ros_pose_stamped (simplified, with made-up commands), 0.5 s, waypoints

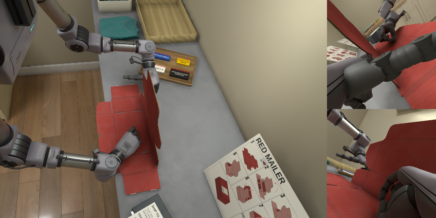R 385 -3 20, 26 69 -68, 54 48 69, 0, tips 17 41 102, 22 58 110, 5 43 74, -11 40 66, -27 38 59. L 453 230 24, 8 -21 -97, -12 97 -22, 77, tips 122 -1 32, 31 -145 93, 5 -40 64, -11 -38 59, -28 -45 109. Base. Camera 386 -558 986, 12 59 -80, 99 -3 12
right_pose: {position: {x: 0.3846, y: -0.0034, z: 0.0202}, orientation: {x: 0.314, y: 0.860, z: 0.401, w: 0.006}}
right_gripper: {position: 0.0000}
right_thumb: {thumb_x: 0.0168, thumb_y: 0.0414, thumb_z: 0.1022}
right_index: {index_x: 0.0218, index_y: 0.0576, index_z: 0.1098}
right_middle: {middle_x: 0.0050, middle_y: 0.0435, middle_z: 0.0743}
right_ring: {ring_x: -0.0113, ring_y: 0.0402, ring_z: 0.0659}
right_little: {little_x: -0.0271, little_y: 0.0378, little_z: 0.0592}
left_pose: {position: {x: 0.4529, y: 0.2300, z: 0.0241}, orientation: {x: -0.067, y: 0.991, z: -0.106, w: 0.035}}
left_gripper: {position: 0.0765}
left_thumb: {thumb_x: 0.1221, thumb_y: -0.0013, thumb_z: 0.0321}
left_index: {index_x: 0.0306, index_y: -0.1452, index_z: 0.0933}
left_middle: {middle_x: 0.0050, middle_y: -0.0404, middle_z: 0.0635}
left_ring: {ring_x: -0.0112, ring_y: -0.0378, ring_z: 0.0588}
left_little: {little_x: -0.0277, little_y: -0.0455, little_z: 0.1094}
base: {forward: 0.0000, left: 0.0000, turn_left: 0.000}

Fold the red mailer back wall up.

right_pose: {position: {x: 0.3826, y: -0.0009, z: 0.0100}, orientation: {x: 0.308, y: 0.859, z: 0.409, w: 0.007}}
right_gripper: {position: 0.0101}
right_thumb: {thumb_x: 0.0108, thumb_y: 0.0254, thumb_z: 0.1081}
right_index: {index_x: 0.0214, index_y: 0.0577, index_z: 0.1099}
right_middle: {middle_x: 0.0050, middle_y: 0.0435, middle_z: 0.0739}
right_ring: {ring_x: -0.0113, ring_y: 0.0400, ring_z: 0.0651}
right_little: {little_x: -0.0270, little_y: 0.0377, little_z: 0.0587}
left_pose: {position: {x: 0.4805, y: 0.2600, z: 0.0096}, orientation: {x: -0.057, y: 0.988, z: -0.126, w: 0.072}}
left_gripper: {position: 0.0728}
left_thumb: {thumb_x: 0.1220, thumb_y: -0.0003, thumb_z: 0.0314}
left_index: {index_x: 0.0300, index_y: -0.1399, index_z: 0.1008}
left_middle: {middle_x: 0.0050, middle_y: -0.0404, middle_z: 0.0634}
left_ring: {ring_x: -0.0109, ring_y: -0.0371, ring_z: 0.0585}
left_little: {little_x: -0.0276, little_y: -0.0456, little_z: 0.1095}
base: {forward: 0.0001, left: 0.0001, turn_left: 0.000}
